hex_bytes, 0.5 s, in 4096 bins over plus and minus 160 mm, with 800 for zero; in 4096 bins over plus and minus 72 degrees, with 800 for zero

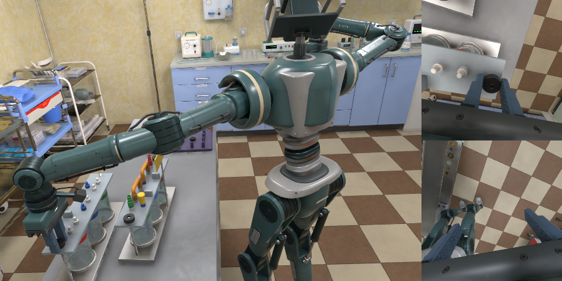R 452 391 1425, 0 100 0, 83 0 55, 110. L -416 569 577, 0 100 0, -3 0 -100, 29. Base. Camera 731, -3 46 89, 100 5 0

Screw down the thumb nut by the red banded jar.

8008008008008008000008028048017FB7FAE91CC2800800800
